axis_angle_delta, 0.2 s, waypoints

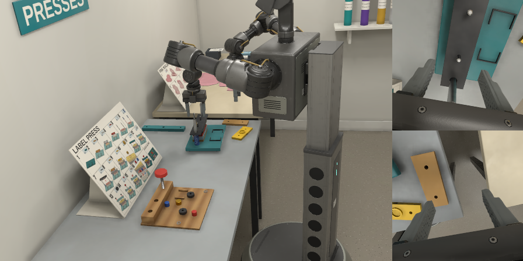R 448 -346 915, 0 0 -100, 24 -97 0, 73. L 513 -4 945, 1 -1 -100, -95 -32 -1, 67. Base. Camera -508 1626 1759, 48 -76 -43, -86 -49 -9

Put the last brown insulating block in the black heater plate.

right position: -0.7 4.1 -4.0; rotation: 0.01 0.01 -1.00 1.5
left position: -1.6 6.3 0.9; rotation: 0.20 0.14 -0.97 2.1
base: 0.0 0.0 0.0
